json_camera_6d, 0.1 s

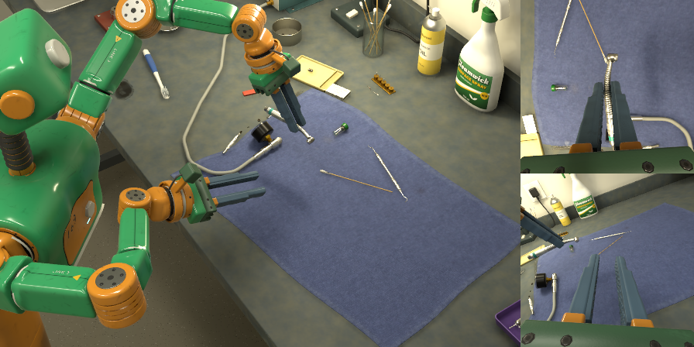R -10 19 1515, 85 -17 51, 38 86 -35, 20. L 69 -97 1657, 39 74 55, -68 63 -37, 9. Camera 1215, -4 -71 -70
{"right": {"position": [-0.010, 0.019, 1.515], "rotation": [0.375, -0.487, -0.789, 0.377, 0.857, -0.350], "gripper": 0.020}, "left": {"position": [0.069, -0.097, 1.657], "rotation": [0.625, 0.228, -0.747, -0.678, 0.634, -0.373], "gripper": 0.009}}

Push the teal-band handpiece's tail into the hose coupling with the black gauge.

{"right": {"position": [-0.010, 0.019, 1.515], "rotation": [0.374, -0.488, -0.788, 0.375, 0.857, -0.353], "gripper": 0.020}, "left": {"position": [0.081, -0.116, 1.677], "rotation": [0.638, 0.327, -0.697, -0.658, 0.701, -0.273], "gripper": 0.000}}
